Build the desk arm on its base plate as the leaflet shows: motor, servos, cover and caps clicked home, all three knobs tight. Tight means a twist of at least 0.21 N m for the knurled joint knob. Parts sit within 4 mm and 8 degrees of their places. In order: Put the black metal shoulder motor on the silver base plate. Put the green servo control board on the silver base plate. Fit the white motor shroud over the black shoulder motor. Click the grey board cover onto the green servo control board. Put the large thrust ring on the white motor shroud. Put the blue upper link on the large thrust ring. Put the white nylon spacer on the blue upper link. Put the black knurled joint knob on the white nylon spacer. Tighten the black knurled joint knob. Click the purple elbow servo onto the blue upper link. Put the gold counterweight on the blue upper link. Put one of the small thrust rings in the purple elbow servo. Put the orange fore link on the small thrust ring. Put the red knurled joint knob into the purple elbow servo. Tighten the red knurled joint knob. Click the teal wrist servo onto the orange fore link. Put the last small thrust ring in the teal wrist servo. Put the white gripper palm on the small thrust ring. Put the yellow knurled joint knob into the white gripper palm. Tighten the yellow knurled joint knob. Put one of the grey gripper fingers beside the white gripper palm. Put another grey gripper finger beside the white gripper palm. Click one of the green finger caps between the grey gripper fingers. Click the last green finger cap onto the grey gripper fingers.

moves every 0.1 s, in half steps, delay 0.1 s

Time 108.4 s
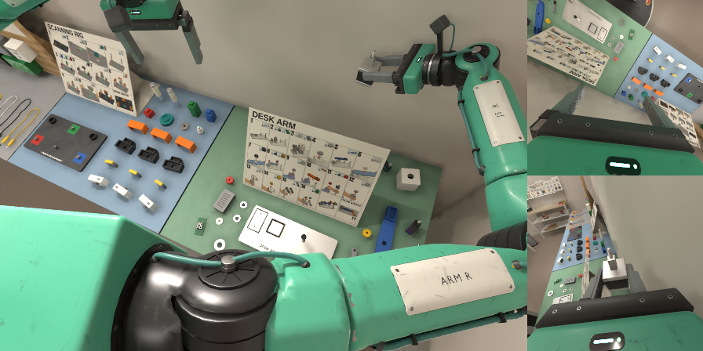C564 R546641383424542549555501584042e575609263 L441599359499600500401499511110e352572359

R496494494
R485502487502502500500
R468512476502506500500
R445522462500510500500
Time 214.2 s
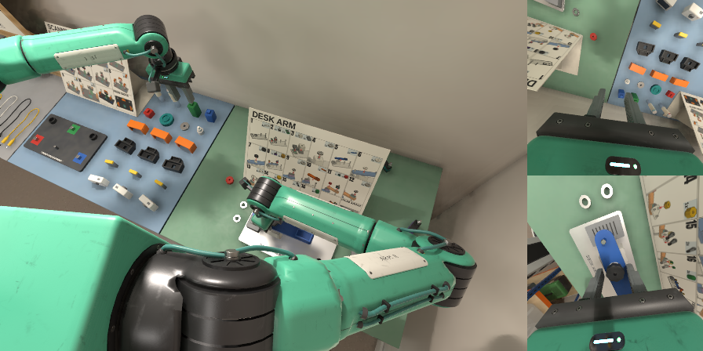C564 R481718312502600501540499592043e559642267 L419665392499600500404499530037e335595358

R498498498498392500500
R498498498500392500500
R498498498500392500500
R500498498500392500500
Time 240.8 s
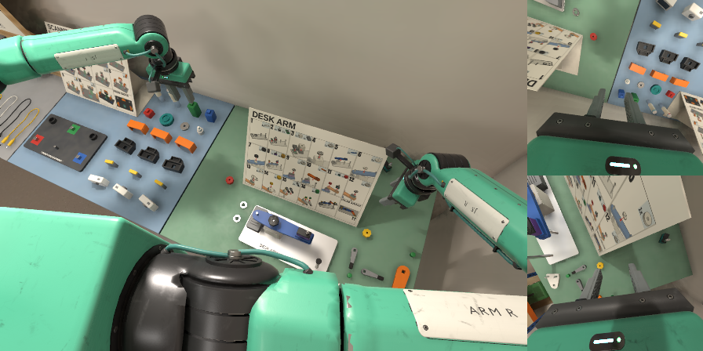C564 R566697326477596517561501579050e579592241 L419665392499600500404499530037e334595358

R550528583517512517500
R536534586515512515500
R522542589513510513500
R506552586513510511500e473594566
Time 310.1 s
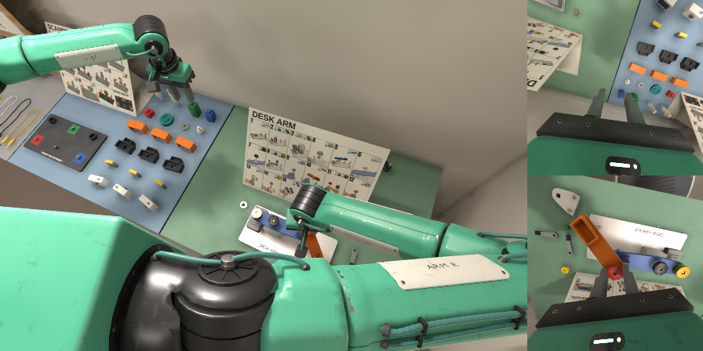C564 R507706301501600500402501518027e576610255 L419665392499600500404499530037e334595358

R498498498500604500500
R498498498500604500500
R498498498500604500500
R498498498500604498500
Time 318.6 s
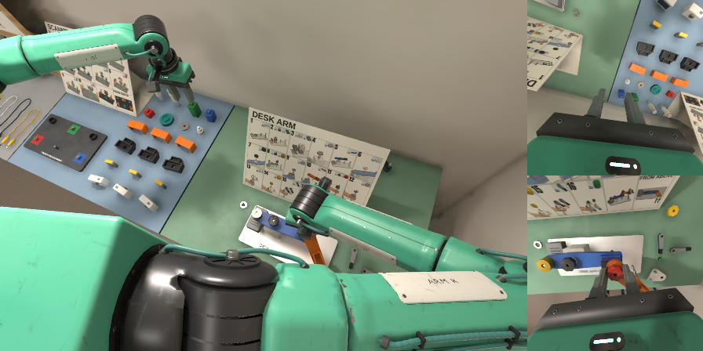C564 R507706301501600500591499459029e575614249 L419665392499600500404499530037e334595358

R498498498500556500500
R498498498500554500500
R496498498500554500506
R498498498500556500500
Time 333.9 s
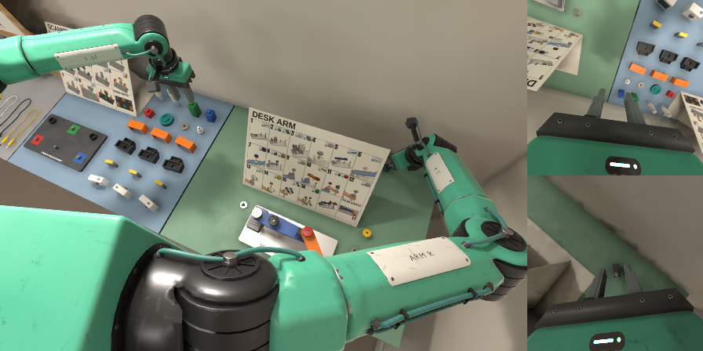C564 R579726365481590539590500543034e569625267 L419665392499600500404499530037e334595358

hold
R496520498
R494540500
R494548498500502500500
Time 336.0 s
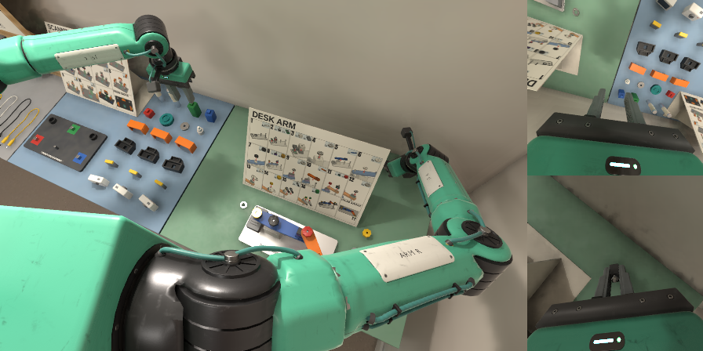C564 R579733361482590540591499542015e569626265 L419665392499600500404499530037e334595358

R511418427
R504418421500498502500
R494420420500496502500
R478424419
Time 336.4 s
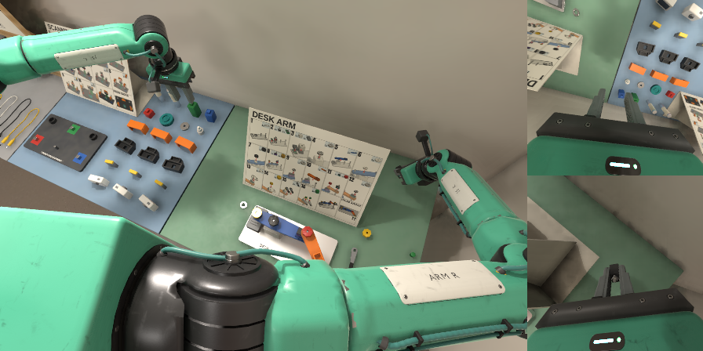C564 R582716346481590540590499543015e577608250 L419665392499600500404499530037e334595358

R464430420
R446438422500496500500
R433442427500494500500
R419450438500492502500
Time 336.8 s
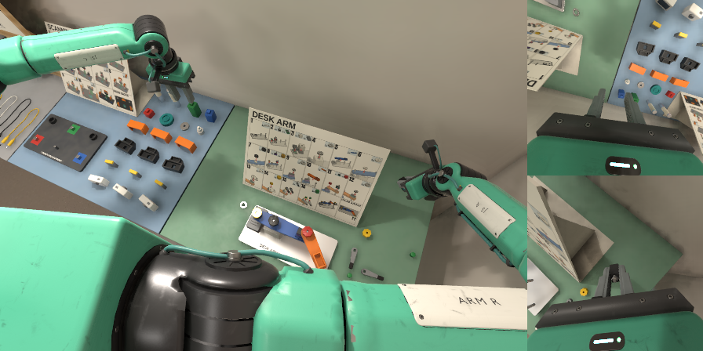C564 R574703330481590539589499546015e579587239 L419665392499600500404499529037e334595358

R408458451500488502500
R400470469500484502500
R393478488500484500500
R386486506498484500500
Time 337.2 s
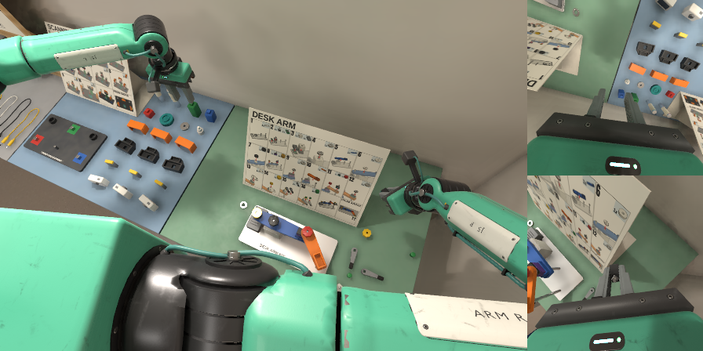C564 R555695322477590538585500553015e578580236 L419665392499600500404499529037e334595358

R387490520500484500500
R386492528500488502500
R388494532500492502500
R390496532500494500500
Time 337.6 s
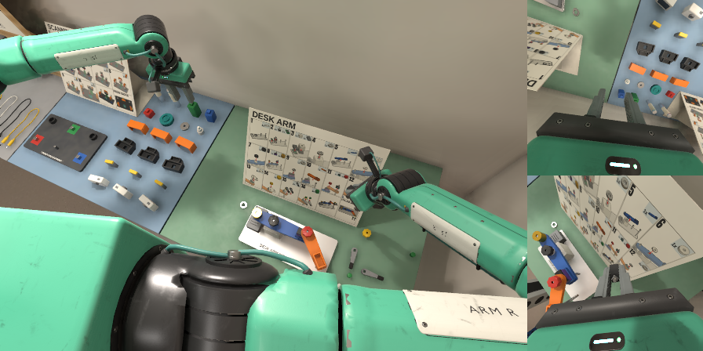C564 R532693326473590535579500561015e579590240 L419665392499600500404499530037e334595358

R394496530
R410496525502498500500e491570537
R429496519e490554535
R459498511
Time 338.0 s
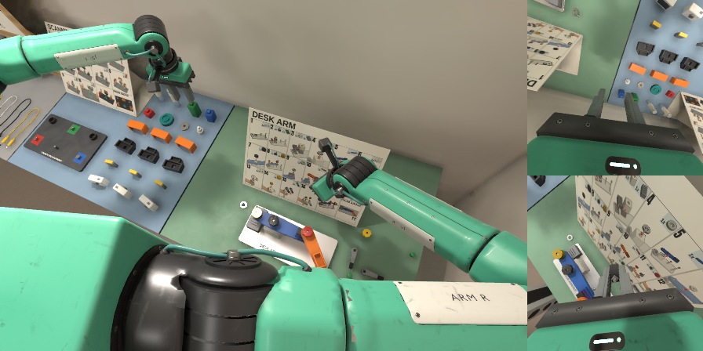C564 R512693333473590535578499563015e577604247 L419665392499600500404499530037e334595358

hold
hold
hold
B499500499
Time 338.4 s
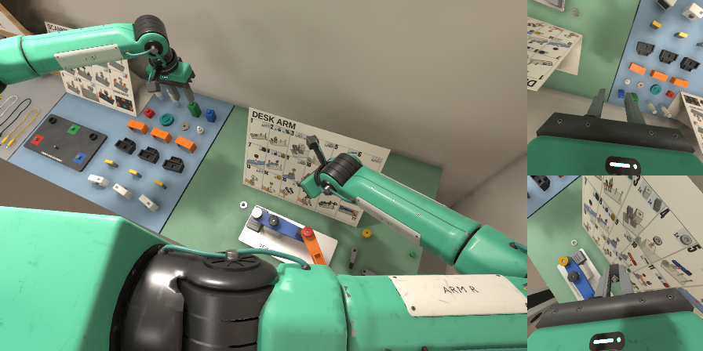C564 R509693334472589535578499563015e577606248 L419665392499600500404499530037e334595358

B495503491
B488509475
B480516457
B474521444
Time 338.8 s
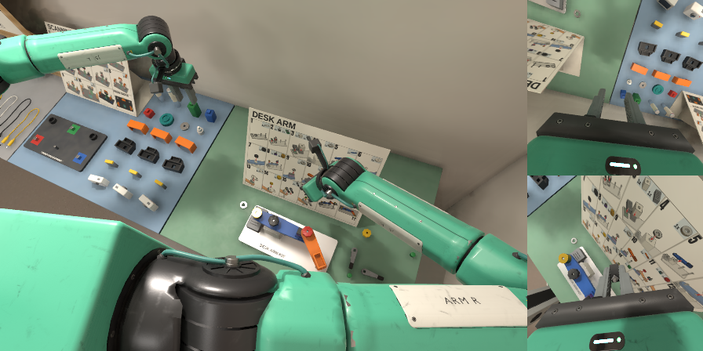C564 R511694327474590536581500559015e574606233 L424666390499600500406499534037e338595359

B470525435
B469525433
B470523437
B475520447
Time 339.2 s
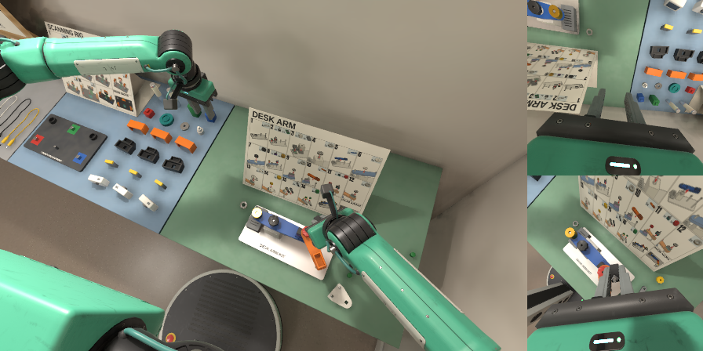C564 R513693296481589541590499543015e558606192 L440665373499600501414499551037e351595360

B482515461
R498498502498500500500 B490508478
hold
hold
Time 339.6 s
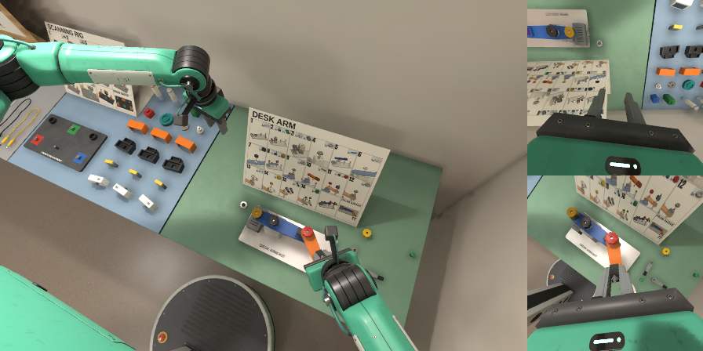C564 R513693280485590542594499534015e550606177 L447665365499600500419499559037e357595359

R500500500
hold
hold
hold
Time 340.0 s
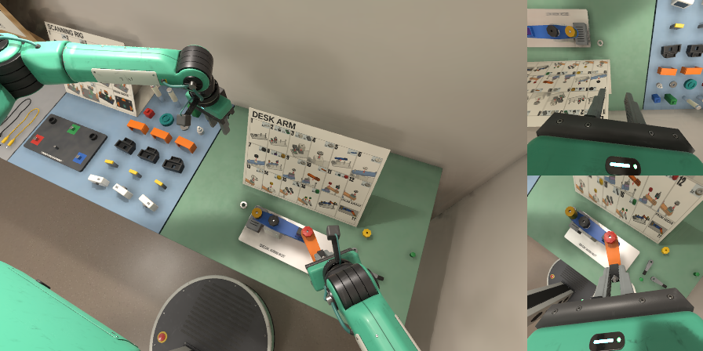C564 R514693281485590542594500534015e550606177 L448665365499600500419499559037e356595360

hold
hold
hold
hold
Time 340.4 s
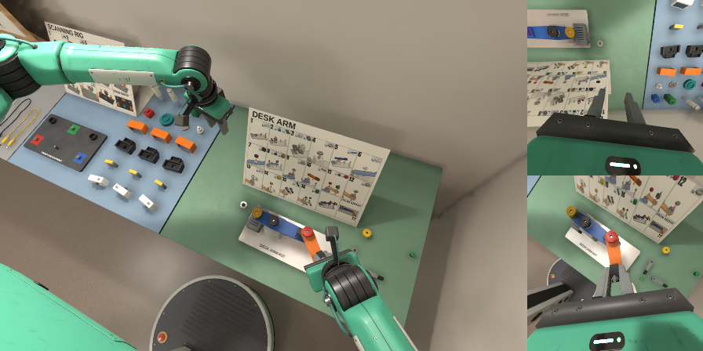C564 R513693281485590542594500534015e550606177 L448665365499600500419499559037e356595359

hold
R494498500500502500500
R494500502
R494504502
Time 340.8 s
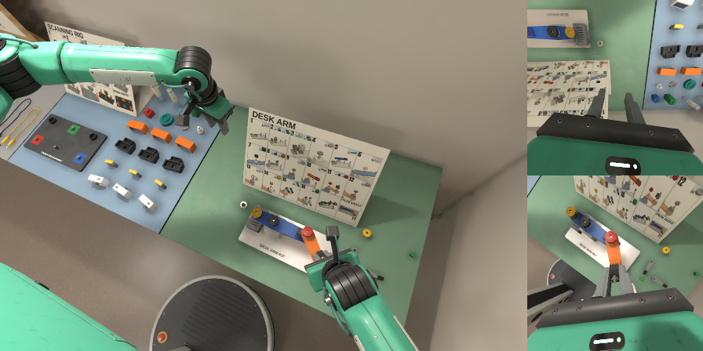C564 R513693281485590542594500534015e550607178 L448665365499600500419499559037e356595360

R498506500
R498508498
R498508498
R496510498
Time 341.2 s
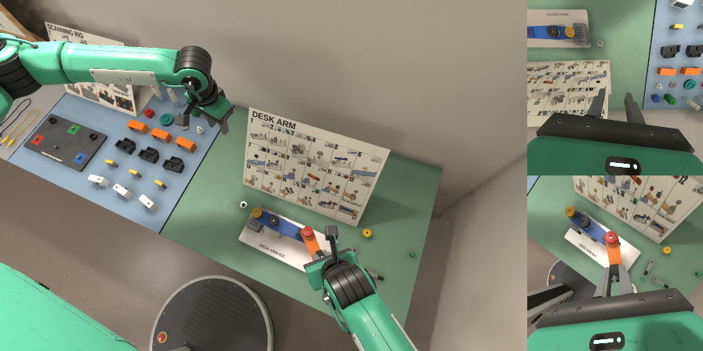C564 R513695281485590542594500534015e550608178 L448665365499600500419499559037e356595360

R496510498
R498510500
R498510500
R496510498
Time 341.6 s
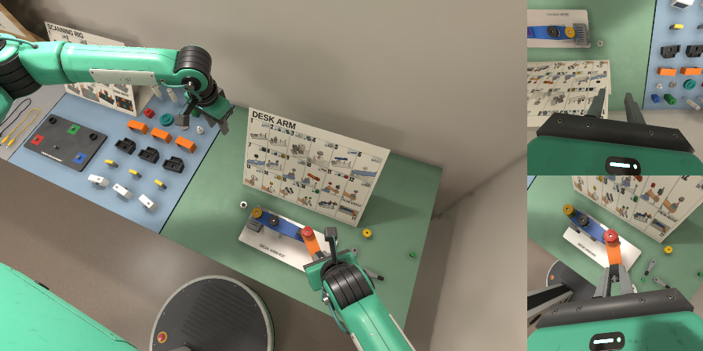C564 R513697281485590542594500533015e550610179 L448665365499600500419499559037e356595360

R496508498
R498508498
R498510498
R498510498
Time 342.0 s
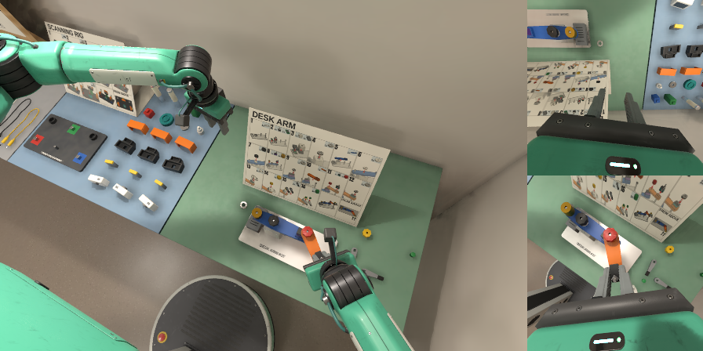C564 R513700281485590542594500534015e550611179 L448665365499600500419499559037e356595360

R498510498
R498508498
R498508500
R498510500
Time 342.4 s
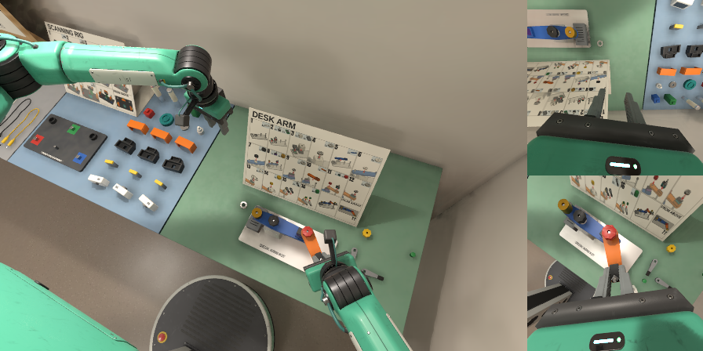C564 R513702281485590542594500534015e549612179 L448665365499600500419499559037e356595360

R498510498
R498510498
R498510498
hold
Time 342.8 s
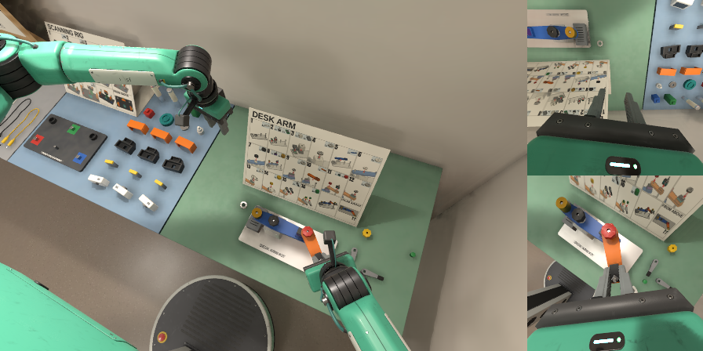C564 R513704281485590542594499534015e549613180 L447665365499600500419499559037e356595360

R498510500
hold
R498498500500500500500
hold
hold
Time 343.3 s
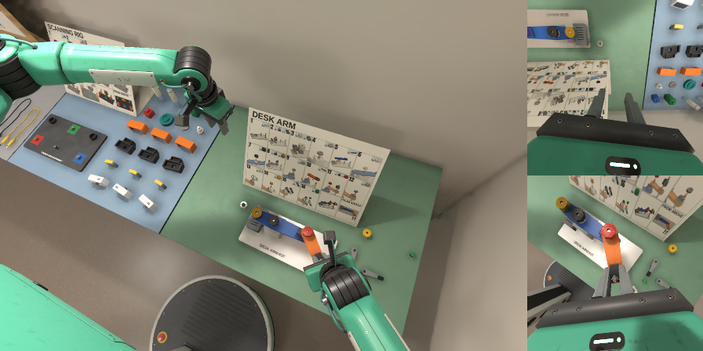C564 R513704281485590542594500534015e549613180 L448666365499600500419499559037e356595359

hold
hold
hold
R496496498
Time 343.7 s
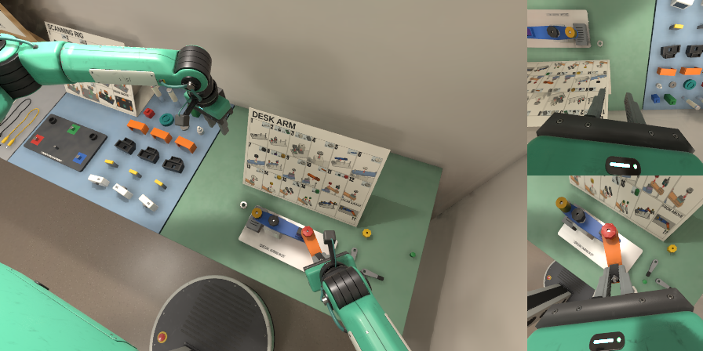C564 R513704281485590542594500534015e549613180 L448665365499600500419499559037e356595360

hold
hold
R498496498
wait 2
R498496498500502500514 L488498503500490500500
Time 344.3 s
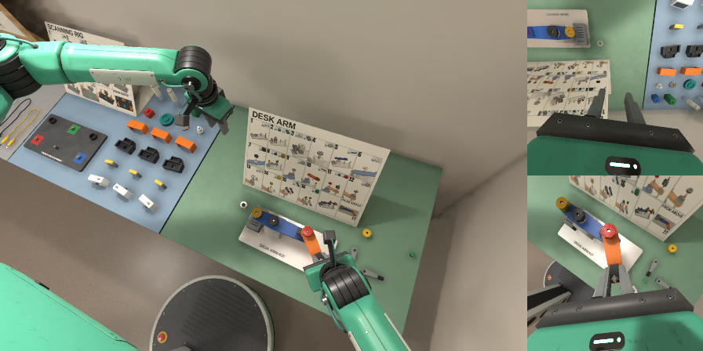C564 R513704281486590542594499534015e549613180 L448665365499600500419499559037e356595360

R498494498500502500509 L477496510500476500500
R498482498500500500500 L461494517500462500500
R498466500 L451496522500452500500
R492450503 L448498524500448498500
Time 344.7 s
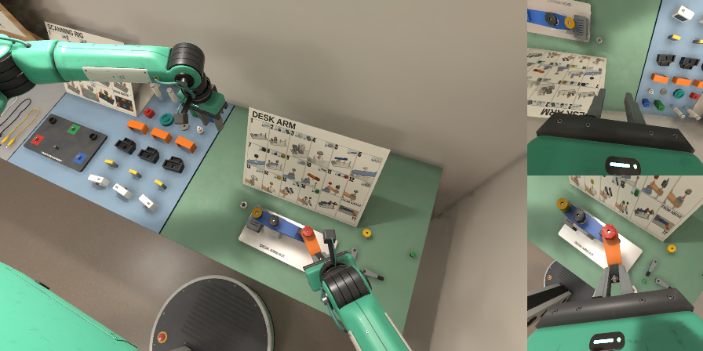C564 R513700281486590542594499534024e549611179 L441665368499600500407499537037e350595360

R483446511500500500520 L449500522500448498500
R470456524 L459502519500456500500
R455476539498500498500 L471502514500470500500
R438502555490500497500 L484502507500484500500
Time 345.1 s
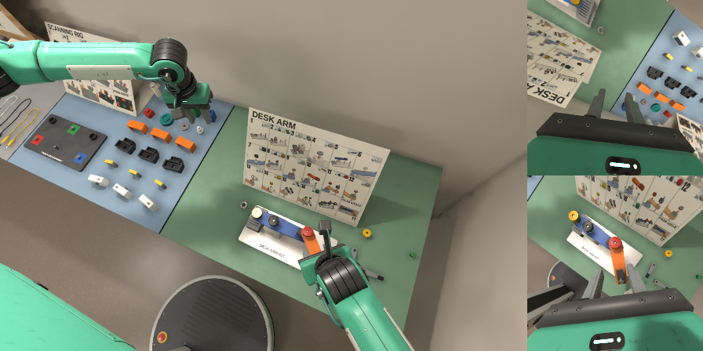C564 R507692286486590541594499534044e550613182 L433665372500600500400500506037e342595360

R426522564479500493500
R419530568475500492500
R419532568475500490500e462596635 L496498500500500500500
R419532566475500490500
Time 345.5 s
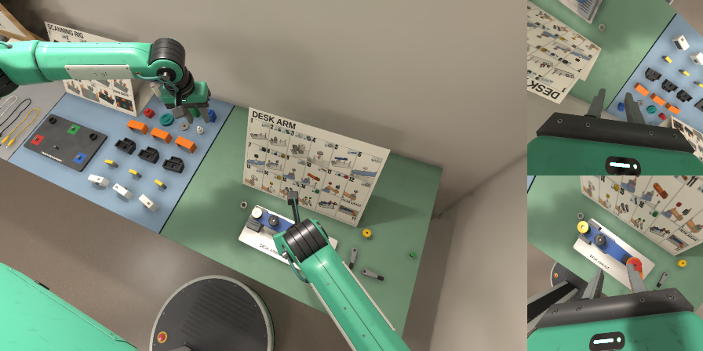C564 R492698300491596526594500533044e544635206 L432666373500600500400500504037e341595360

R420532564475500490500
R418534564473500492500
R420534564475500492500
R422536564479500491500
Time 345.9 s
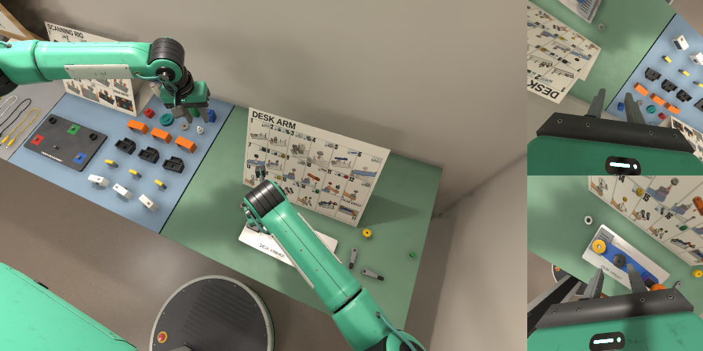C564 R475705314497600508594500533044e531648233 L432665373500600500400500504037e341595360

R428542561483500493500
R434554557490500495500
R441568550
R451580542
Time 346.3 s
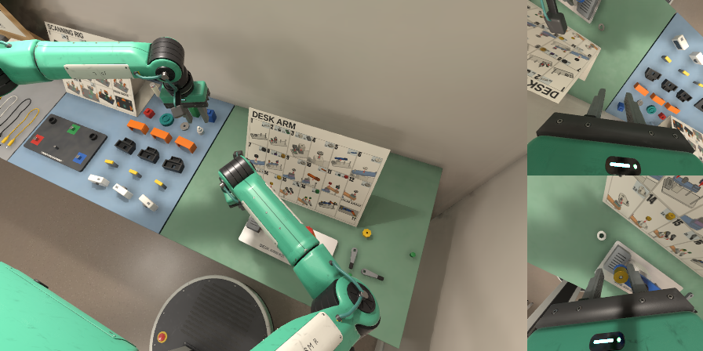C564 R462717327501600499594499534044e515654251 L432666373500600500400500504037e341595360

R458588535
R468582528
R476570522
R483548513
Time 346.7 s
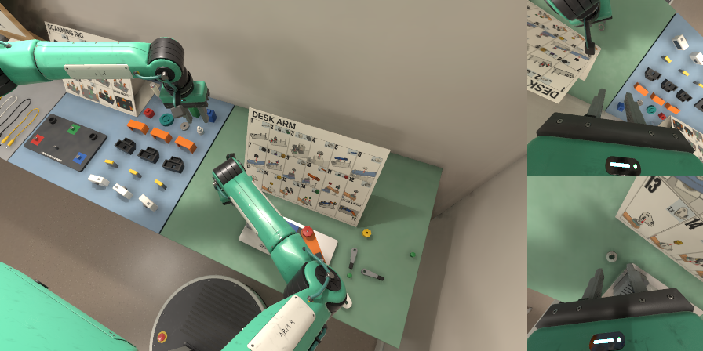C564 R454734333501600499594499534044e503659257 L432665373500600500400500504037e341595360

R490528507
hold
R502502498
hold
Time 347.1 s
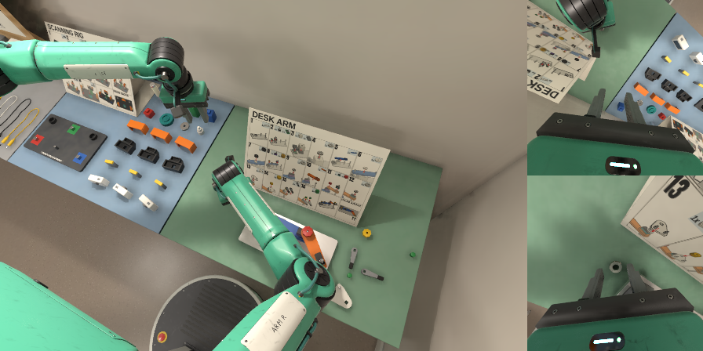C564 R453738334501600500594499534044e501660258 L432665373500600500400500504037e341595360

hold
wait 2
L502498496
R502498498 L502496494
hold
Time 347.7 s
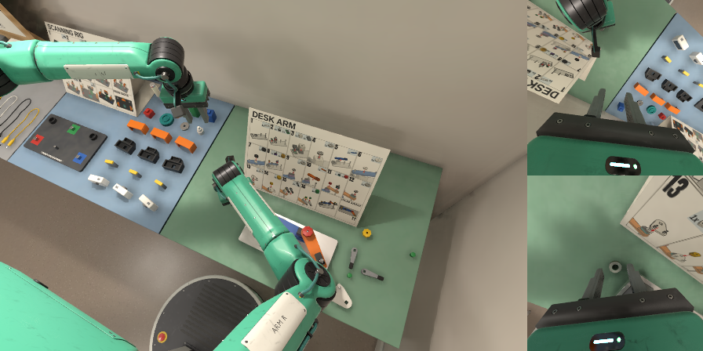C564 R453738334501600500594499534044e501660258 L432665373500600500400500504037e341595360

R502498498
hold
hold
R500512496
R500524494
